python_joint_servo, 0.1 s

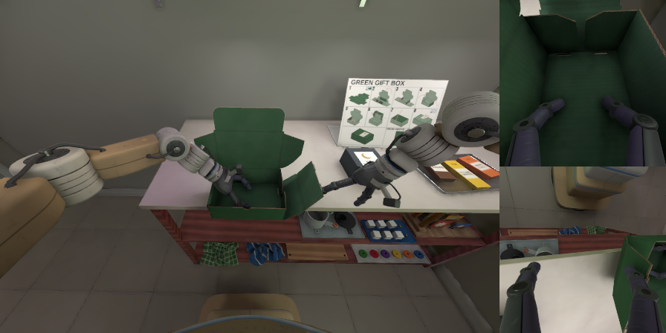R joints 95 57 -89 109 -73 10 55, 395 -273 886, 9 35 -93, 0 94 35, 126, tips 0 -75 146, 0 74 147. L joints 78 18 -88 72 -52 13 142, 449 6 818, -2 -65 -76, -100 4 0, 59, tips 0 39 146, 0 -37 146. Torso joints 442. Base. Head 0 45. Camera 106 -1 1313, 70 0 -71, 0 -100 0
right.servo_j([1.653, 0.995, -1.552, 1.902, -1.273, 0.179, 0.966])
right.gripper.move(0.126)
right.move_thumb(0.000, -0.075, 0.146)
right.move_index(0.000, 0.074, 0.147)
left.servo_j([1.358, 0.308, -1.535, 1.262, -0.906, 0.229, 2.475])
left.gripper.move(0.059)
left.move_thumb(0.000, 0.039, 0.146)
left.move_index(0.000, -0.037, 0.146)
torso.move(0.442)
base.move(0.000, 0.000, 0.000)
head.move(0.001, 0.787)

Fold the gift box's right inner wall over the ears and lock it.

right.servo_j([1.656, 0.944, -1.530, 1.850, -1.259, 0.212, 0.978])
right.move_index(0.000, 0.075, 0.146)
left.servo_j([1.352, 0.299, -1.544, 1.251, -0.905, 0.224, 2.468])
left.gripper.move(0.064)
left.move_index(0.000, -0.043, 0.147)
